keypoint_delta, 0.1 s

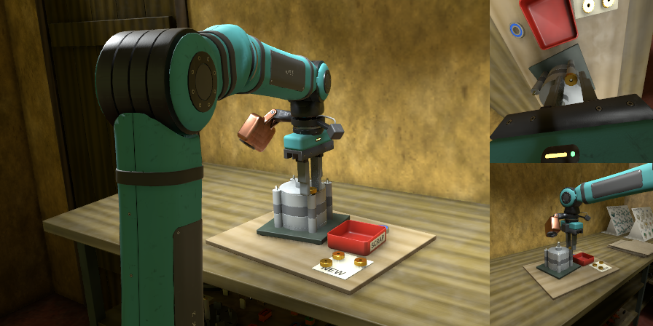R 113 383 1179, 0 100 0, -69 0 -73, 30. Camera 509, -2 26 96, 100 7 0

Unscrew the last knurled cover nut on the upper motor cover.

R499499499517500473487501530
